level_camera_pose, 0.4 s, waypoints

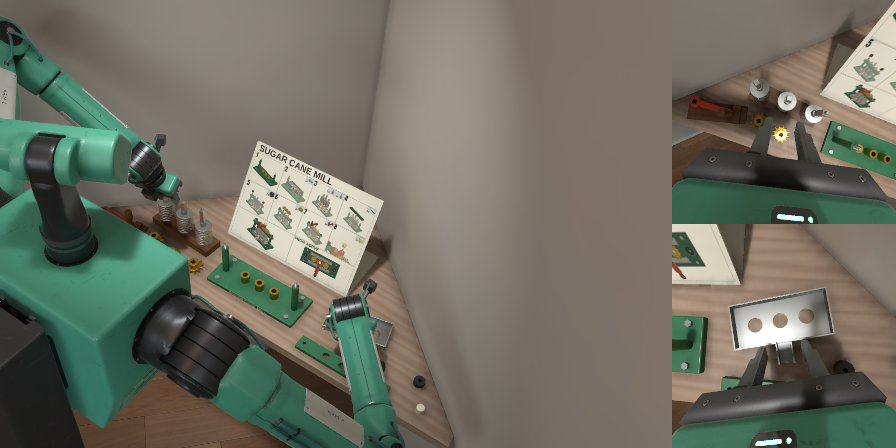R 160 1397 1025, 14 91 40, 94 1 -34, 50. L -326 1257 1321, 16 90 40, 93 0 -36, 33. Base. Camera 1443, 6 71 71, 100 -8 0
R540849506514591540594501466050 L419814580516590540593500464033 B500500500

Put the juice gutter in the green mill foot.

R540850506 L418815580515590540594500465033
